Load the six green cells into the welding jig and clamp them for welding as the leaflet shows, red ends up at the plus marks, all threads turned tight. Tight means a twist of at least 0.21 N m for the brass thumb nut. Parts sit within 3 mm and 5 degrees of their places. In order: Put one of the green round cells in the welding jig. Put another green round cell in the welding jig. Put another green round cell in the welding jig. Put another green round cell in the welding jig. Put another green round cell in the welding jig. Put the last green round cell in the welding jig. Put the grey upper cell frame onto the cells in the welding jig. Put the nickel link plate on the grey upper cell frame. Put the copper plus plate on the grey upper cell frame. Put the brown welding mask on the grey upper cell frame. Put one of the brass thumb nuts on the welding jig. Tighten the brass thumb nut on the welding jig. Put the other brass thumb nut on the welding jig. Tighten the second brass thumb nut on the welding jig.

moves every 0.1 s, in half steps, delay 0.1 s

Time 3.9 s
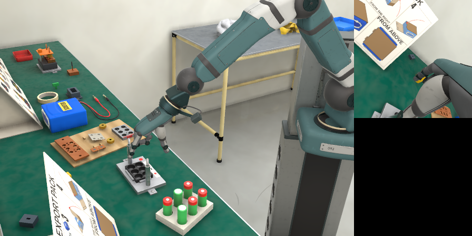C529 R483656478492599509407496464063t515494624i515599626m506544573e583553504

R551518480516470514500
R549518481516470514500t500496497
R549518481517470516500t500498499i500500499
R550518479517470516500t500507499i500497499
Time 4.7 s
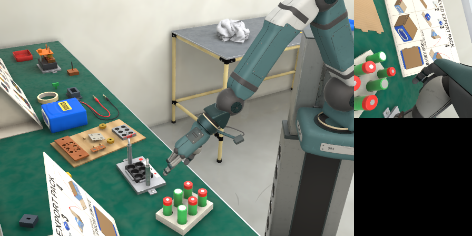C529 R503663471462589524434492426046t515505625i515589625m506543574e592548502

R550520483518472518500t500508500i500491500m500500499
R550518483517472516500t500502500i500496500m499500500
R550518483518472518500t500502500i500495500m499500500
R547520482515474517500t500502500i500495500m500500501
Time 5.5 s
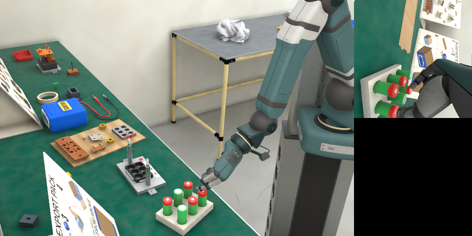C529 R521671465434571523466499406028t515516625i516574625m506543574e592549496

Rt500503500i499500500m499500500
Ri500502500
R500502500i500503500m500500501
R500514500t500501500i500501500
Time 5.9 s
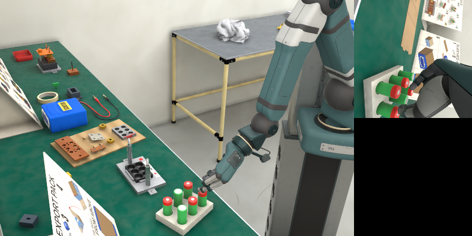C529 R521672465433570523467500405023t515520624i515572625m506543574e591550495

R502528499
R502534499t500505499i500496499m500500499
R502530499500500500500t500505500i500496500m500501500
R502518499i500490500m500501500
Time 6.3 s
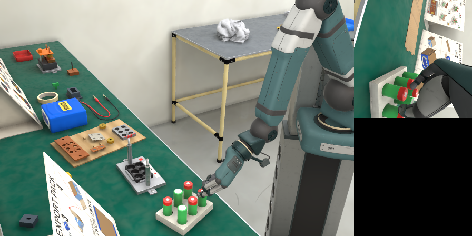C529 R521677465433571523467500405022t516521624i515573625m506543574e587553493

Rt500503500i500497500m500500501
Rt500504500i500496500
Ri500497500
Rt500504500
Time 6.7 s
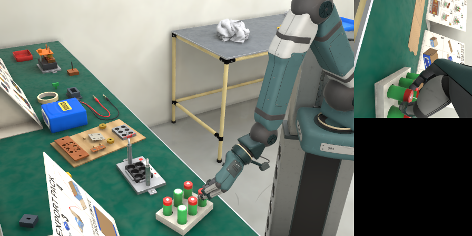C529 R521679465433571523467500405014t516526624i515567625m506544575e585554492

Rt500501500i500498500m500500499
R500498500t500507498i501493498m500500497
R500484500t501513496i502487496
R500464500t501515495i502486495m500500497
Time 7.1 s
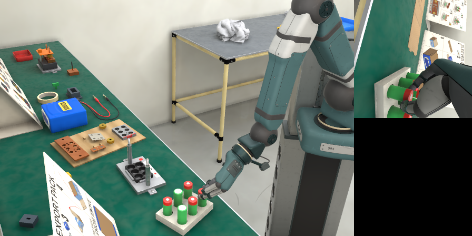C529 R521679465433571523467500405011t516528624i516565625m506544573e585554492

R503438501t501515496i502485496m500500497
R500422500m500500497
R498414501i502486496m500500497
R493416504500502500500m500500497
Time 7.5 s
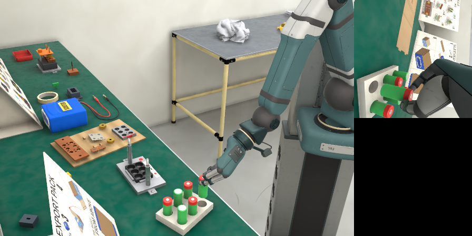C529 R522665464433571523468500405010t516529624i516564625m506544569e596547498

R474424516500506500500
R452436529500512500500m500500497
R431460541500516500500
R418482550500518500500m500500497
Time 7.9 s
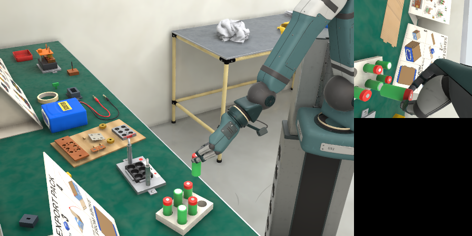C529 R515650469435571527462500408010t516529624i516564625m507544566e608542505

R411496555500518500500
R410500556500518500500
R411500558501518502500m500501498
R411500558501516502500
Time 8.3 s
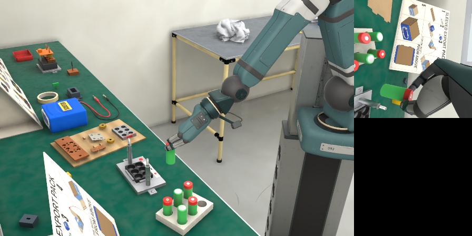C529 R496649480439571535450500414010t516529624i516564625m507544564e599544506

R412504557501514502500
R418514554500514500500
R431538545500510500500
R450562533501508502500
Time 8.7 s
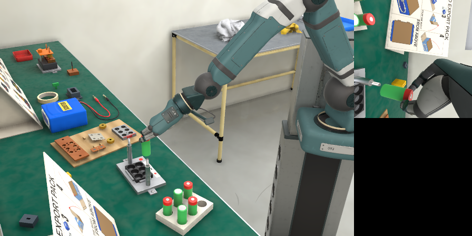C529 R478651492444571542441500419011t516529624i516564625m507545562e587550507

R473576518
R490580507
R500568500
R502548499
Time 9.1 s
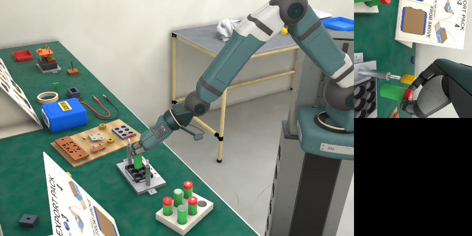C529 R472667496444571543439500421011t516529624i516564625m507545562e574558506

R502526499
hold
hold
hold
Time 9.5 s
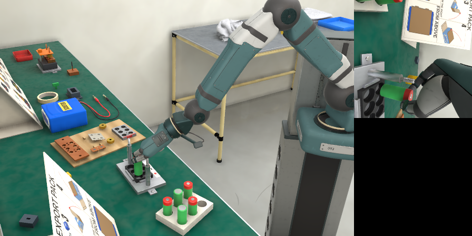C529 R472671495444571543439500421011t516529624i516564625m507545562e571562506

hold
R500506500498502501500
R499514503496502502500
R498514501
R500512500
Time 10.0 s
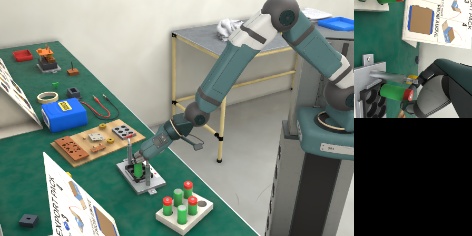C529 R472674496444571543438499422011t516529624i516564625m507545562e570563506

R502514499
R500518500
hold
R500502500
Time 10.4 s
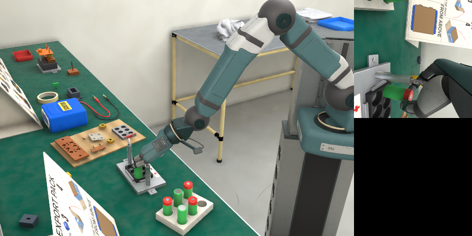C529 R472677496444571543438498422011t516529624i516564625m507545562e568565505

hold
hold
Rt501511497i501489497
Rt500504499i500496499
Rt500499500i500501500
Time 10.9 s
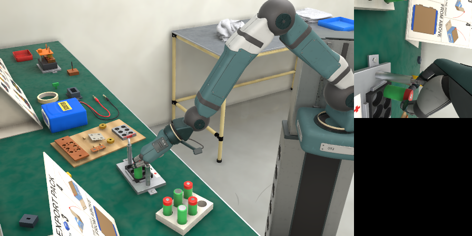C529 R472677496444571543438498422011t515529624i516564625m507545562e567565505

Rt500497500i500503500
Rt500495500i500505500
hold
Rt500498500m500499502
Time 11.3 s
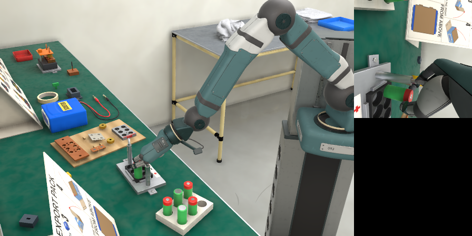C529 R472677496444571543438498422016t515525624i515567625m507545562e567565505

Rm500499506
R500498500i500501500
R502482499m500500506
R506468495t500499500i500501500m500500506
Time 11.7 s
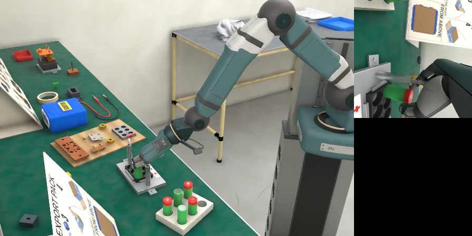C529 R472677496444571543438498422019t515523624i515570625m507544567e567565505

R529466474499496498500i500501500m500500506
R554474452499490498500t500498500i500501500m500499503
R569486437499486498500i500501500m500500502
R573496433499484498500i500501500
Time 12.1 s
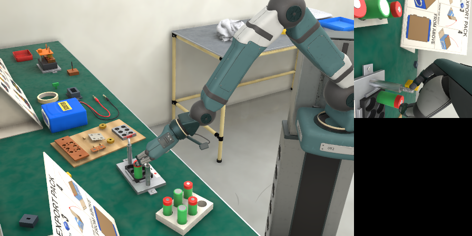C529 R478670490443571540441498419020t515522624i515571626m507543573e574559504

R574498430500484496500
R576498429500482496500t500499500i500501500
R576498429499482498500i500501500
R575500427498482496500t500498500i500502500
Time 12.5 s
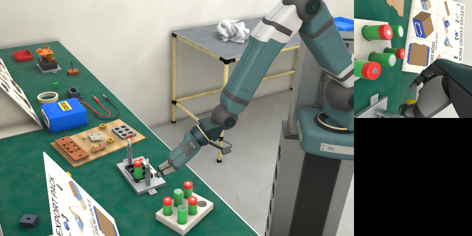C529 R494669475440573533451499413022t515521624i515573626m507543574e582554499

R575500427500480496500i500501500
R572500431501480497500
R555510449499486498500
R533518467499492498500
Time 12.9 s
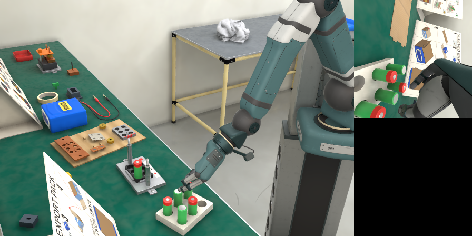C529 R510669460437574524464500407024t515520624i515574626m507543574e589551495

R514514484499496498500
hold
hold
hold
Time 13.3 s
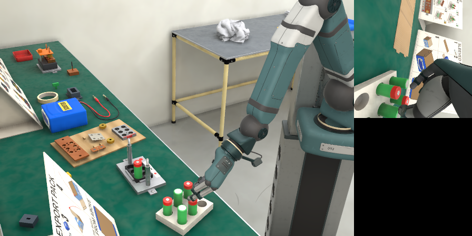C529 R514672456436574522468500405024t515520624i515574626m507543574e589551493

R499514498t500501500i500498499
R499530498i500499500
R499536498t500505500i500495500m500500499
R499532498t500500501i500501500m499500500
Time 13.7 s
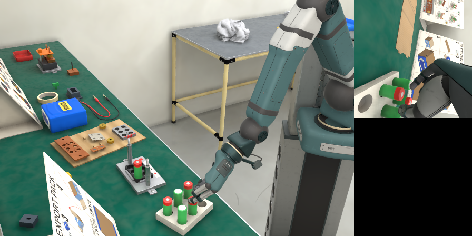C529 R514675456437574521468500405023t515520624i515573625m507543574e587553491

R500518500t500506499i500495499m500500499
Rt500499500i500501500m500500501
hold
Rt500503501i500497501
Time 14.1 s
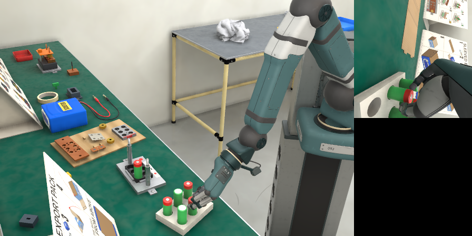C529 R514679456437574521468500405018t515524624i515570625m506543574e583556489

Rt500504500
Rt500505500i500495500
hold
Rt500505499i500494498m500500499
Rt501510498i501489497m500500497
